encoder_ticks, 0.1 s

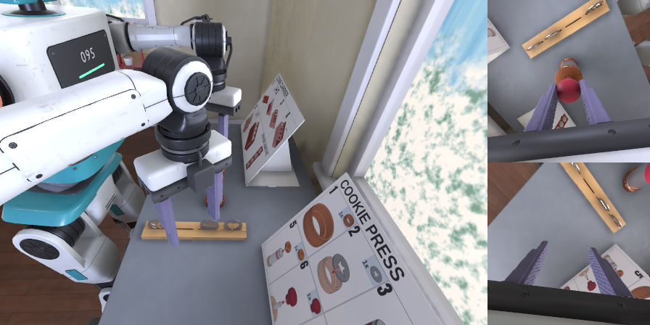R joints 102 58 -91 111 -81 96 99, 422 -266 1015, 0 0 -100, 71 70 0, 75. L joints 94 9 -82 91 93 -98 155, 420 -18 1012, 1 0 -100, -95 30 -1, 40. Torso joints 379. Base. Camera 500 -526 1368, 1 79 -61, 100 4 6
3208,2708,1008,3312,1126,3137,3172,75,3115,2155,1111,3088,3109,929,3813,40,379,0,0,2048

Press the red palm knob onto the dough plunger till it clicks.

3208,2708,1008,3312,1126,3137,3172,75,3115,2155,1111,3087,3109,929,3813,58,379,0,0,2048
